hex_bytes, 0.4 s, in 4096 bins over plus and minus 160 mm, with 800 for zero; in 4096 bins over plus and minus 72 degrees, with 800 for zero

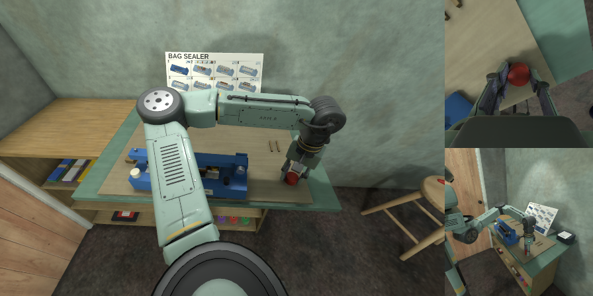R 233 480 326, 0 100 0, 82 0 -58, 39. Base. Camera 519, 0 73 69, 100 0 0

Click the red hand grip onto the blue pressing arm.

6C160B4A58017FA8A6C68800800800
